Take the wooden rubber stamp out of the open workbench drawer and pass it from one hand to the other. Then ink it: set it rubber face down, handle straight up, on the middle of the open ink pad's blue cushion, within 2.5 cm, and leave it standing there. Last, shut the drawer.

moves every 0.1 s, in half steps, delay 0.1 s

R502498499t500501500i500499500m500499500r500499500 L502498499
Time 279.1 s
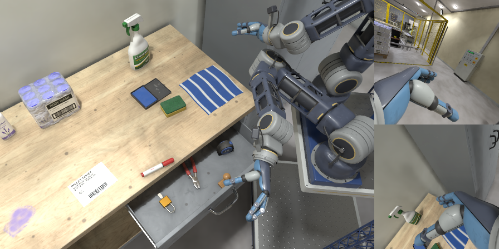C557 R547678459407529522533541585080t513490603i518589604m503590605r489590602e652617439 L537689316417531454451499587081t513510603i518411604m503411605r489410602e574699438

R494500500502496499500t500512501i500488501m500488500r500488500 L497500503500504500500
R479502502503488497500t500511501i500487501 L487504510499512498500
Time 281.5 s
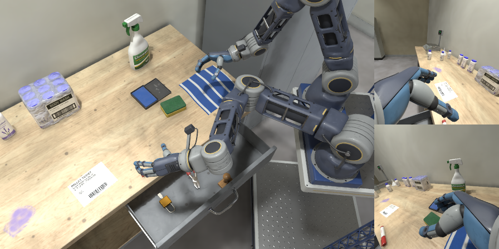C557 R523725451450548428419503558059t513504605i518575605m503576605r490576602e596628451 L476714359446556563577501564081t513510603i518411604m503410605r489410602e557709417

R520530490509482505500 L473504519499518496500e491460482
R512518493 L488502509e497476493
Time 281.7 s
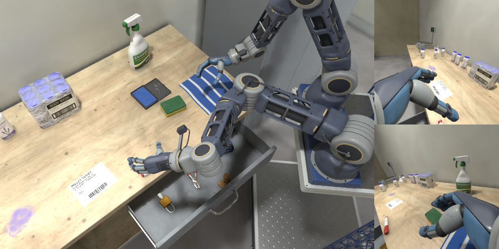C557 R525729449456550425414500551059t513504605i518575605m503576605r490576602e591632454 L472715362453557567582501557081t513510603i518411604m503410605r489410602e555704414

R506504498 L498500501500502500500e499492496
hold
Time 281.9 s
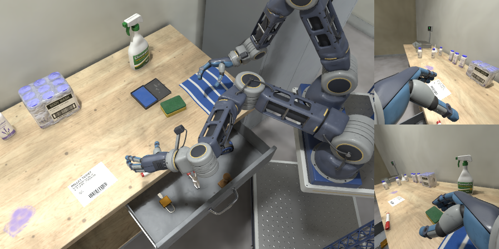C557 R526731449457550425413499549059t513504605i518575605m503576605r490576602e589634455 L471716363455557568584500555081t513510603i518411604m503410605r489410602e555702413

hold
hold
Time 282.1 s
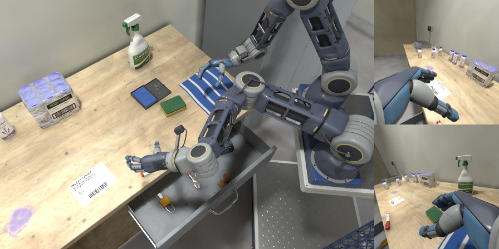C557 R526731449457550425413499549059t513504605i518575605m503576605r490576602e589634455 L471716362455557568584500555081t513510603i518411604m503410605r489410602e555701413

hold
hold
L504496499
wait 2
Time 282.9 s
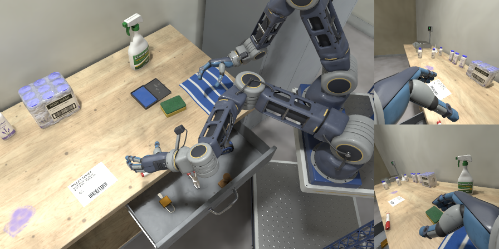C557 R526731449457550425413499549059t513504605i518575605m503576605r490576602e589634455 L471715362455557568584500555081t513510603i518411604m503410605r489410602e555701413

Le509420496
R504498499 Le514412492
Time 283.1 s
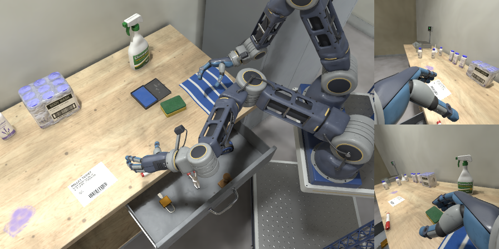C557 R526731449457550425413499549059t513504605i518575605m503576605r490576602e589634455 L471715362455557568584500555081t513510603i518411604m503410605r489410602e555696413

Le515412483
Le517414478
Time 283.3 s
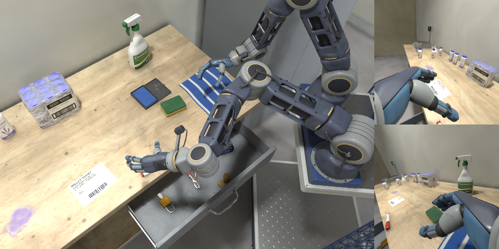C557 R526731449457550425413499549059t513504605i518575605m503576605r490576602e589634455 L471715362455557569584500555081t513510603i518411604m503410605r489410602e557686412

Le516420470
Le517424466
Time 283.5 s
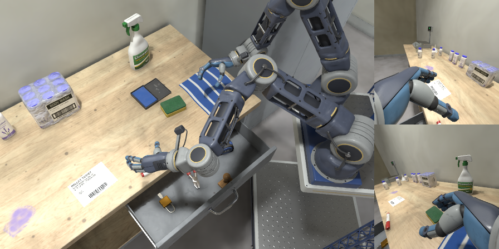C557 R526731449457550425413499549059t513504605i518575605m503576605r490576602e589634454 L471716362455557569584500555081t513510603i518411604m503410605r489410602e559677410

Le519426460
Le518430454
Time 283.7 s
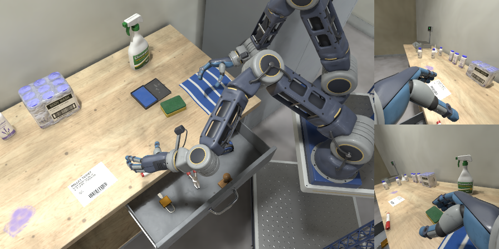C557 R526731449457550425413499549059t513504605i518575605m503576605r490576602e589634454 L471716362455557569584500555081t513510603i518411604m503410605r489410602e561669406

Le519436450
Le518442448
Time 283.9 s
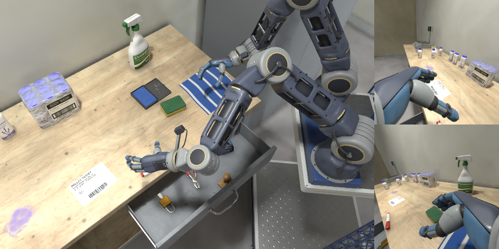C557 R526731449457550425413499549059t513504605i518575605m503576605r490576602e589634455 L471716362455557569584500555081t513510603i518411604m503410605r489410602e563661402

Le519448445
Le519454443
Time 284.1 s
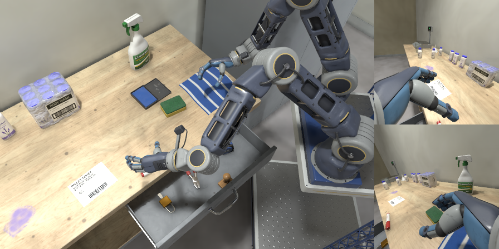C557 R526731449457550425413499549059t513504605i518575605m503576605r490576602e589634455 L471715362455557568584500555081t513510603i518411604m503410605r489410602e565655396

Le518460441
Le516464442
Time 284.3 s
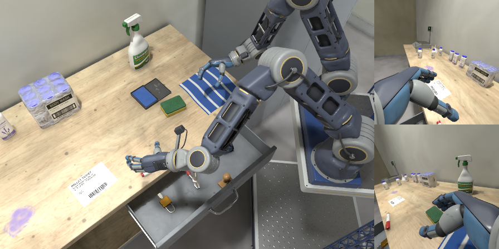C557 R526731449457550425413499549059t513504605i518575605m503576605r490576602e589634455 L471716362455557568584500555081t513510603i518411604m503410605r489410602e567650390

Le516470442
Le514476443
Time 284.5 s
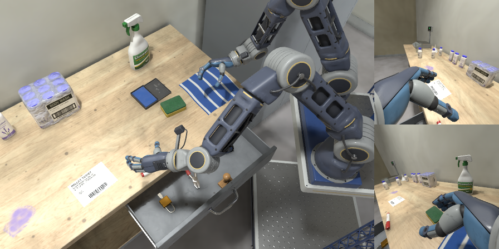C557 R526730449457550425413499549059t513504605i518575605m503576605r490576602e589634455 L471715362455557568584500555081t513510603i518411604m503410605r489410602e569646384

L503498501e510484460
hold
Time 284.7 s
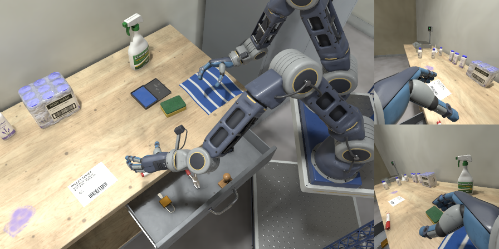C557 R526731449457550425413499549059t513504605i518575605m503576605r490576602e589634455 L471716362455557568584500555081t513510603i518411604m503410605r489410602e570643378

hold
hold
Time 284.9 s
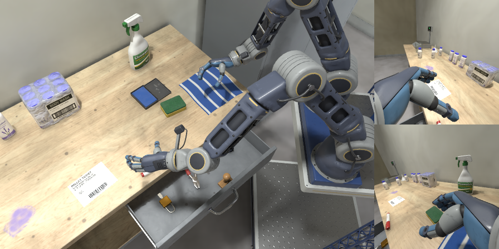C557 R526730449457550425413499549059t513504605i518575605m503576605r490576602e589633455 L471715363455557568584500555081t513510603i518411604m503410605r489410602e571642376

R506504483502494499500
R511512461504486499500
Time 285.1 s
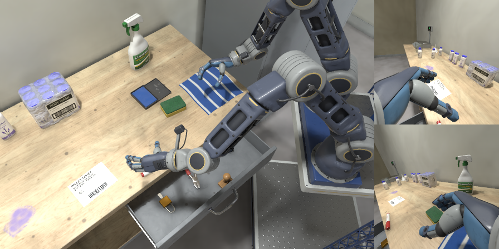C557 R526731449457550425413499549059t513504605i518575605m503576605r490576602e589634455 L471715363455557568584500555081t513510603i518411604m503410605r489410602e571642376

R515526440506478498500
R520538425507474497500
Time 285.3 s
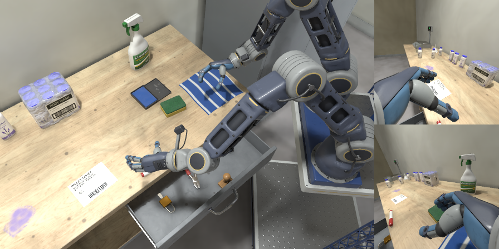C557 R527732445461551424411499545059t513504605i518575605m503576605r490576602e588634454 L471715362455557568584500555081t513510603i518411604m503410605r489410602e571642376

R523546416507472497500
R524550413509470496500
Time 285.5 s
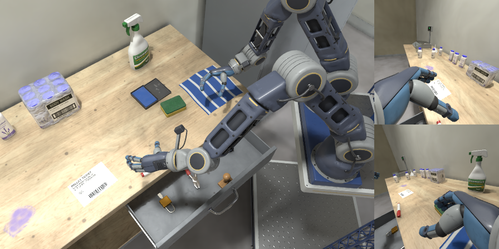C557 R529736437469554422407499536059t513504605i518575605m503576605r490576602e585636452 L471715363455558568584500555081t513510603i518411604m503410605r489410602e571642376

R524552413509470496500
R526552413509470496500e459534462
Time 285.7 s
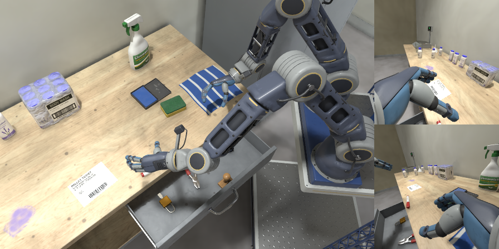C557 R532742428478557421403499526059t513504605i518575605m503576605r490576602e581639450 L471715363455558568584500555081t513510603i518411604m503410605r489410602e571642376

R527554414509470496500e459536456
R527556414509470496500
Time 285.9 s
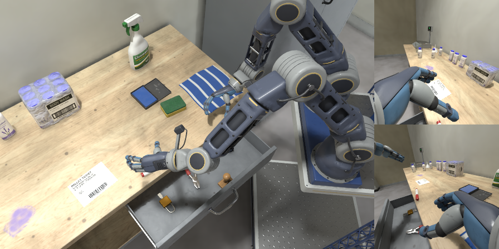C557 R535748419488560421401499515059t513504605i518575605m503576605r490576602e577642446 L471715363455557568584500555081t513510603i518411604m503410605r489410602e571642376

R527556416509472496500
R526558419509472496500
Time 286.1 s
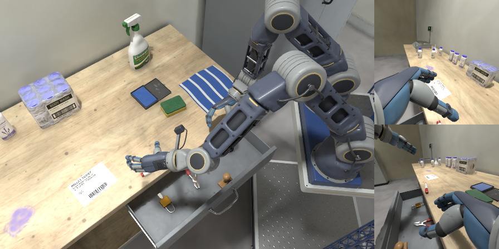C557 R538754410497562422400500504059t513504605i518575605m503576605r490576602e572647441 L471715362455557568584500555081t513510603i518411604m503410605r489410602e571642376

R521564423509472494500
R517568429509472494500e465554449
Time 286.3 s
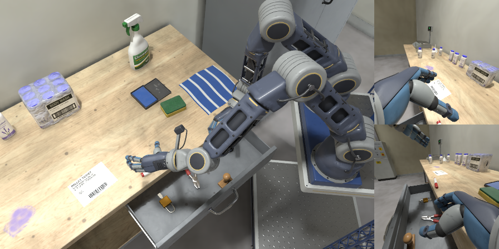C557 R541760401506565424400502493059t513504605i518575605m503576605r490576602e569651437 L471715362455557568584500555081t513510603i518411604m503410605r489410602e571642376

R514570437509474496500e468556450
R507570448509476496500e471558458
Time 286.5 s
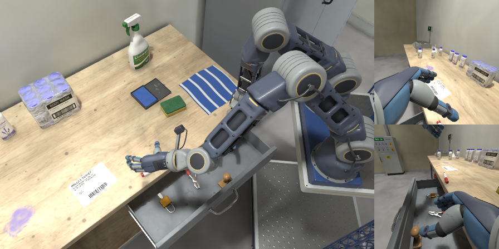C557 R543768393516567427402505483059t513504605i518575605m503576605r490576602e565657431 L471715362455557568584500555081t513510603i518411604m503410605r489410602e571642376

R500564468507480495500e473556476
R494552485503486497500e477550490
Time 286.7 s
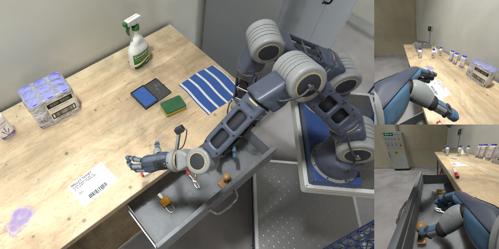C557 R544776387523569431404507474059t513504605i518575605m503576605r490576602e562663427 L471715362455557568584500555081t513510603i518411604m503410605r489410602e571642376

R495530498
hold
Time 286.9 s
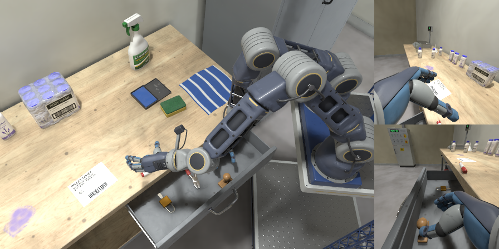C557 R543782386528570434405508469059t513504605i518575605m503576605r490576602e559669426 L471715362455557568584500555081t513510603i518411604m503410605r489410602e571642376

hold
hold
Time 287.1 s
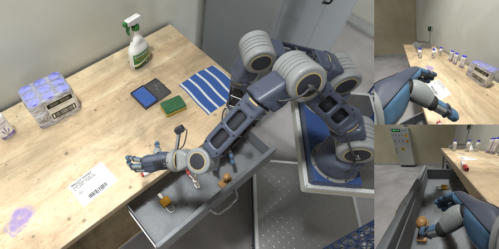C557 R543783386528570434405508468059t513504605i518575605m503576605r490576602e558670425 L471715362455557568584500555081t513510603i518411604m503410605r489410602e571642376

R502498499
R502500499t500505500i500495500m500495500r500496500
R506510493502498499500
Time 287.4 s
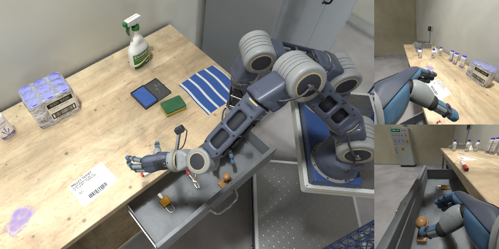C557 R543783386528570434405508469059t513504605i518575605m503576605r490576602e558670425 L471715362455557568584500555081t513510603i518411604m503410605r489410602e571642376

R509522486t500505500i500495500m500495500r500496500
R512530480502498499500t500504500m500499500r500496500
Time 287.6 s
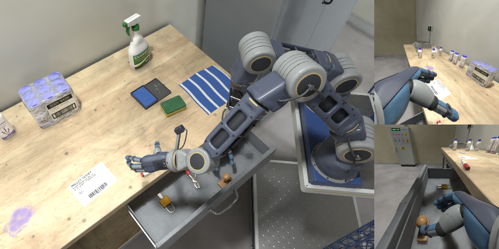C557 R544785385529570435406509468051t513507605i518571605m503572605r490573602e558671425 L471715362455557568584500555081t513510603i518411604m503410605r489410602e571642376

R514530480t501515499i500492500m500496500
R514528480t500505500i500497500m500498500
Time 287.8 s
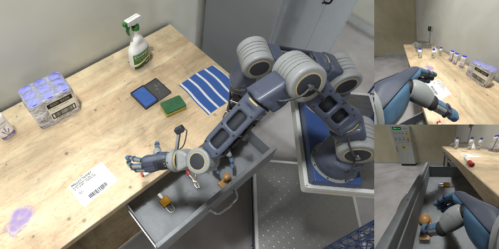C557 R545788382530570435406510467047t513510605i518569605m503571605r490571602e557674423 L471715362455557568584500555081t513510603i518411604m503410605r489410602e571642376

R512528480t500497500i500501500m500499500
R512526480
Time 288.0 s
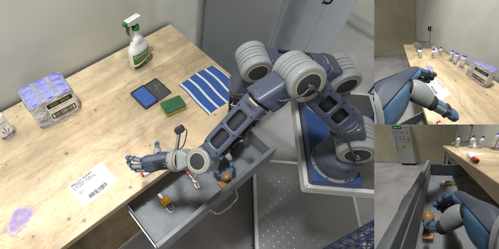C557 R546792380530570435406510467038t513516604i518566605m503569605r490570602e556677422 L471715362455557568584500555081t513510603i518411604m503410605r489410602e571642376

R511522483
R507510491
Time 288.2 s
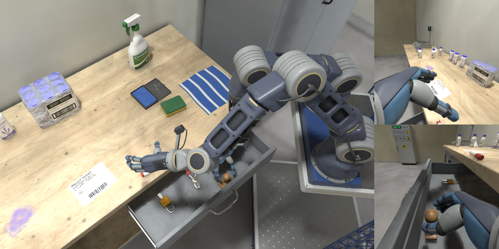C557 R547794378530570435406510467045t513511605i518569605m503569605r490570602e556680420 L471715362455557568584500555081t513510603i518411604m503410605r489410602e571642376

hold
R502498499
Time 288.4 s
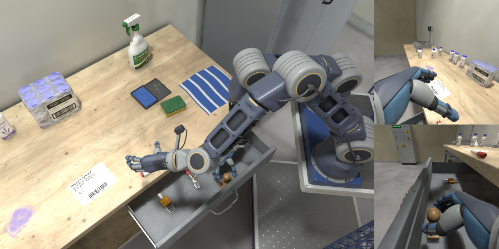C557 R547795378530570435406510467046t513510604i518569605m503569605r490570602e555682419 L471715362455557568584500555081t513510603i518411604m503410605r489410602e571642376

hold
Rt500505500i500495500m500495500r500495500
hold
Rt500505500i500495500m500495500r500495500
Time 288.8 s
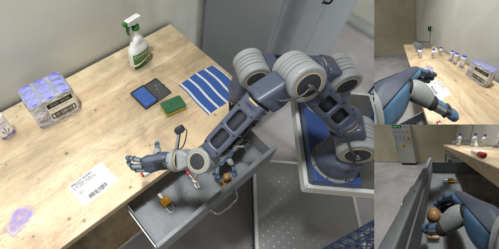C557 R547796377529570435406510467045t513510605i518568605m503568605r490569602e555682419 L471715362455557568584500555081t513510603i518411604m503410605r489410602e571642376

Rt500504500i500495500m500495500r500495500
R503500501t500504500i500495500m500495500r500495500
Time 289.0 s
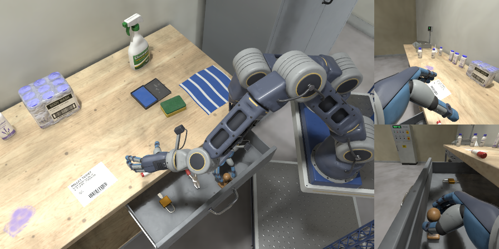C557 R547796377529570435406510467037t513514605i518564605m503564605r490565602e555682419 L471715362455557568584500555081t513510603i518411604m503410605r489410602e571642376

Rt500504500i500494500m500495500r500494500
Rt500504500i500494500m500495500r500494500
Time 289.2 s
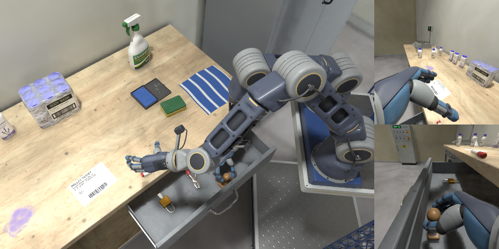C557 R547796377529570435406509467032t513516605i518561605m503561605r490562602e555682419 L471715362455557568584500555081t513510603i518411604m503410605r489410602e571642376

R502498499t500504500i500494500m500495500r500494500
Rt499500500i500494500m500495500r500494500
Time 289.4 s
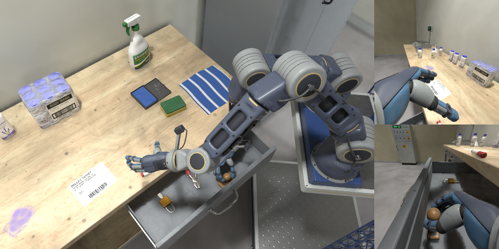C557 R547796378529570435406509467027t513518605i518558606m504558605r490558602e555682419 L471715362455557568584500555081t513510603i518411604m503410605r489410602e571642376

Rt500505499i500497499m500499499r500495500
Rt501514497i500494498m500498499 Lr500501500
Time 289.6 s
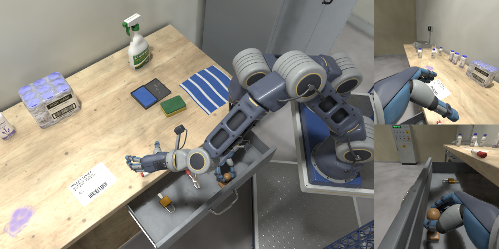C557 R547796377529570435406509467025t513518605i518556606m503556606r490554603e555682419 L471715362455557568584500555081t513510603i518411604m503410605r489410602e571642376

Rt502522494i499491497m500497498 Li501500500m501500500r500517501
Ri499490497m500495498 Li502500500r501544490
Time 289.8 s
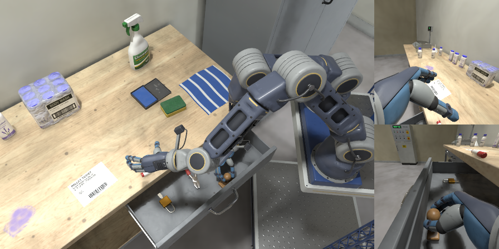C557 R547796377529570435406510467024t513519605i518555605m503557605r490552603e555682419 L471715362455557568584500555081t513510603i518411604m503410605r489410602e571642376

Rt501520494i499488496m500492497r500498500 Lm502500500r502553464
Lr502536457
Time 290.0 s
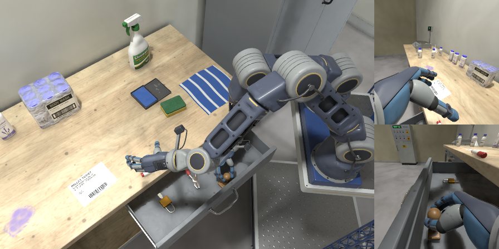C557 R547796377529570435406509467022t513521604i518555605m503557605r490552603e555682419 L471715362455557568584500555081t513510603i519411604m504411605r490431602e571642376

hold
Rr500497499
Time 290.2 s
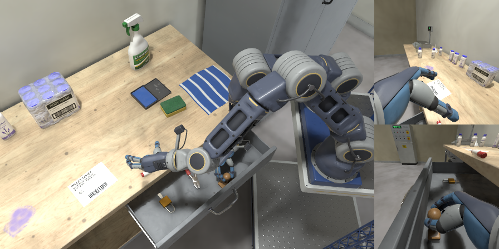C557 R547796377529570435406509467022t513521604i517555605m503557605r490551603e555682419 L471715362455557568584500555081t513510603i520411604m505411605r491466571e571642376

Lr500501495
R501494502 Lt500495501i500507501m500506500r500499496
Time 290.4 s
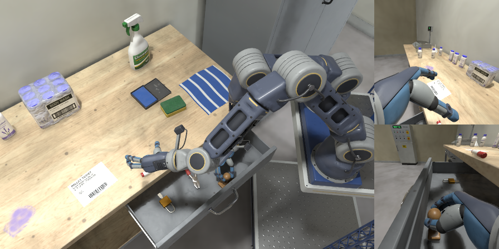C557 R547796377529570435406509467022t513521604i517555605m503557605r489550603e555682419 L471715362455557568584500555081t513511603i520411604m505411605r492467560e571642376

R503472507499500498500e508474503 L502500506500502500500t500488501i500515501m500512500
R506446515e515448511 L501502513498506501500t500487501m500512500r500499498
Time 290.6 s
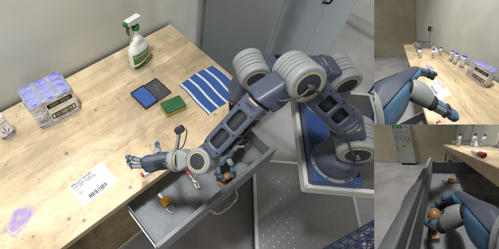C557 R547795378529570435406509467022t513521604i517555605m503557605r489550602e555681419 L471715362455557568584500555081t513509604i520413605m505412605r492467557e571642376

R506428521498498501500e521434520 L497504520499508503500t500495501i500499500m499500500
R500424528e524428527 L494508528499510503500t500488500i500504500m500505500r500500499
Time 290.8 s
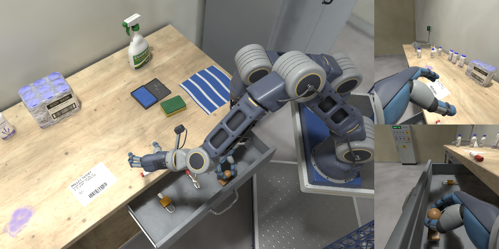C557 R548790379530570435406510467022t513521604i517555605m503557605r489550602e557676420 L471716364456558569585500553065t513500605i520424605m505421605r492466556e571642376

R493424533497506499500e528430532 L494512539499512503500t500496500i500503500
R487424537496514500500e531432531 L492514546498514505500t500489500i500506500m500507500r500500499
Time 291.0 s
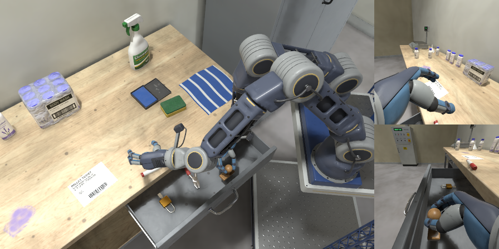C557 R548782382530570435406509467022t513521604i517555605m503557605r489550602e559669423 L470717366458558570586501550063t513497605i520422606m505420605r492466555e570643377

R476424542496522501500e535434534 L492514550498514505500t500502500i500501500m500502500r500500501
R466426545496530501500e537438533 L490516551498516505500m500501500r500500501
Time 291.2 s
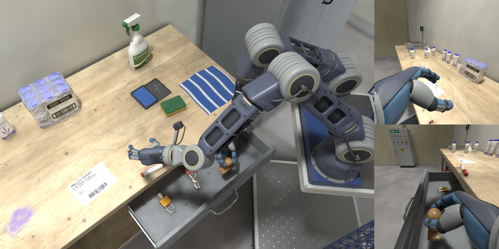C557 R546774386527569432405509472022t513521604i517555605m503557605r489550602e563661426 L470719371461558572589503546053t513492605i520427606m505426605r492466555e568645378

R456432552494534502500e536446531 L491516553498516505500
R450436554494534502500 L491516553498516505500
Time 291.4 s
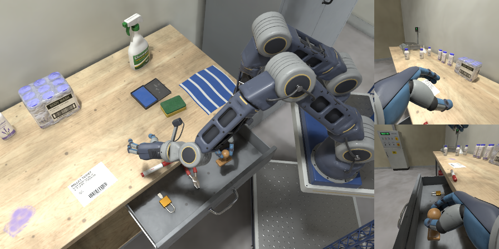C557 R542766390519568429402508482022t513521604i517555605m503557605r489550602e567654429 L468720377464558573591505541054t513493605i520427606m505426605r492466556e567647379

R445440556496534501500 L491516555498516505500
R442446559496536501500 L491516553497516503500
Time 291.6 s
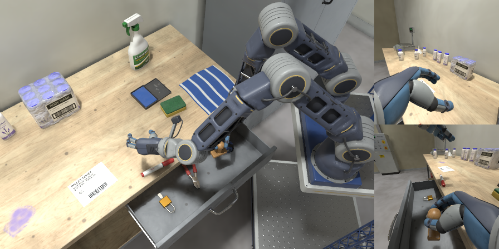C557 R536760396509567426400507494022t513521604i517555605m503557605r489550602e571649433 L467723383467558575593507535055t513494605i520427606m505426605r492466556e565649381

R438452561496536501500 L491518553497514503500
R435454564497536503500 L491518555498514505500
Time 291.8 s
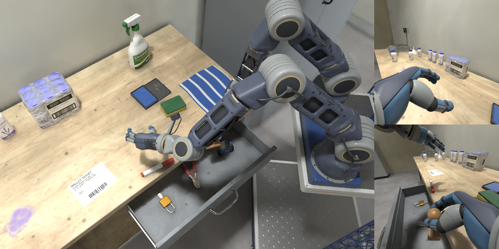C557 R530754402499566425400507507022t513521604i517555605m503557605r489550602e574645435 L466725388471558576595509529055t513495605i520427606m505426605r492466556e564651382

R431456566497536503500 L492518557498516505500
R430460568497534503500 L491518555498516505500
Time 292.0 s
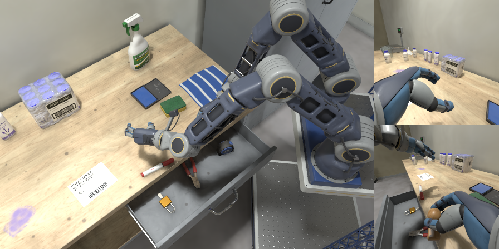C557 R522749409489565425402506520022t513521604i517555605m503557605r489550602e577642438 L465727394474558577596510524055t513495605i520427606m505426605r492466556e562654384

R430464568499534503500e507492506 L491518553498516505500
R428466569499534503500e503496501 L491516555498516505500
